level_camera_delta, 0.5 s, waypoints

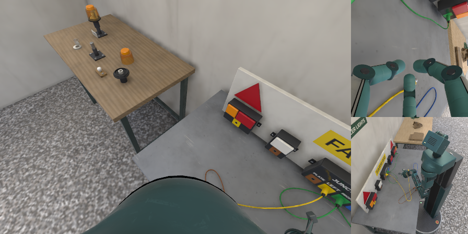R 456 629 -70, 84 49 -23, 7 -53 -85, 15, tips 0 -16 152, 13 8 152, -13 8 152. Base. Camera 700, 0 81 58, 100 0 0

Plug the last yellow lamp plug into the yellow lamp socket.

R462522446515543503501i500500500m500500500 B500500500
